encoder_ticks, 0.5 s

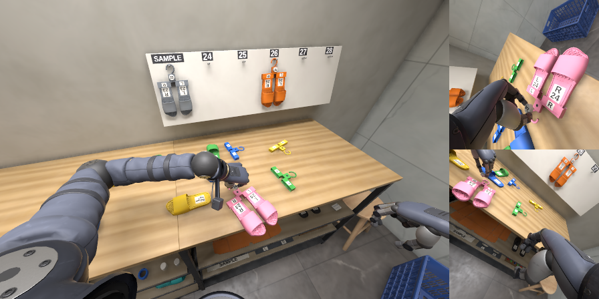R joints 67 93 -68 127 92 -50 -2, 420 -324 126, 1 2 -100, 82 57 2, 39, tips 15 20 124, 24 73 125, 6 74 125, -10 40 67, -21 39 59. L joints 60 48 -70 127 46 -66 10, 479 102 63, 30 16 -94, -50 87 -1, 8, tips 15 -30 124, 15 -62 126, 7 -44 66, -10 -42 58, -22 -41 53. Torso joints 671. Base. Head 19 40. Camera 131 27 542, 73 25 -64, 32 -95 0
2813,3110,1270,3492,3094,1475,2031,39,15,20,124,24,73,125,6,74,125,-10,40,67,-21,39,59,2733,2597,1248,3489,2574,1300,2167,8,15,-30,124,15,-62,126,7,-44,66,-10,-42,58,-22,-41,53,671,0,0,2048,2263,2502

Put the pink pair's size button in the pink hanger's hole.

2813,3109,1270,3491,3095,1475,2030,39,15,20,124,24,73,125,6,73,125,-10,40,66,-21,40,59,2735,2572,1240,3477,2568,1298,2156,0,16,-37,123,16,-55,124,7,-44,66,-10,-42,58,-22,-41,53,671,0,0,2048,2264,2502
